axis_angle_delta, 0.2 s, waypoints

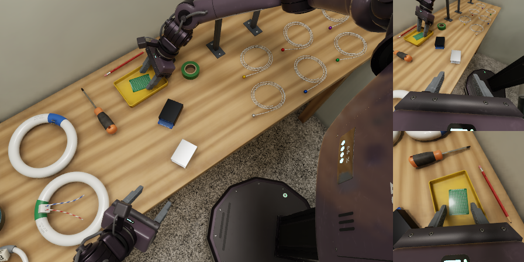R 554 -378 22, 49 32 -81, 54 -84 0, 58. L 422 19 158, -23 -71 -67, -95 31 0, 68. Camera 305 95 866, 6 -35 -93, -98 -18 0

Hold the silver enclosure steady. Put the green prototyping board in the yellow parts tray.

right position: -0.2 -0.1 1.4; rotation: -0.86 -0.49 -0.15 0.1
left position: 0.0 0.0 0.0; rotation: -0.36 -0.93 0.01 0.1
